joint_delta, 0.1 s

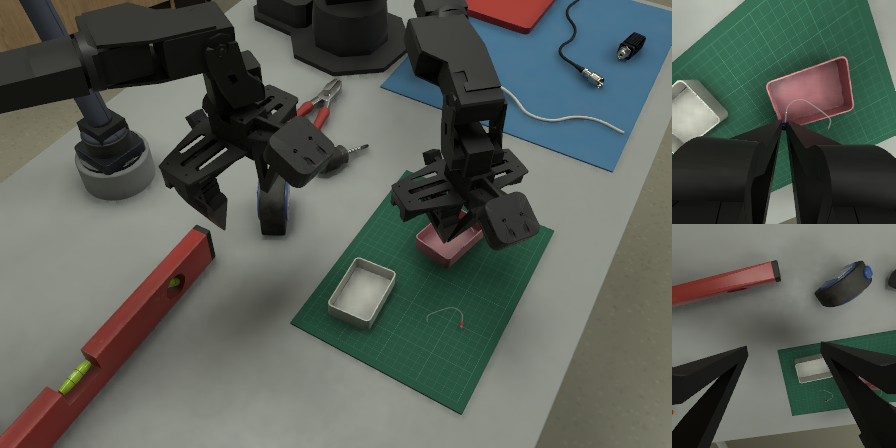R joints 64 28 64 -1 86 65, 283 -25 150, 3 1 -100, 1 100 1, 66. L joints 40 35 71 0 74 11, 447 142 55, 0 0 -100, 49 87 0, 4. Camera 644 -341 660, -39 52 -76, 80 60 0

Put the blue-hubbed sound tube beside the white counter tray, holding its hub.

L518545424500531518496
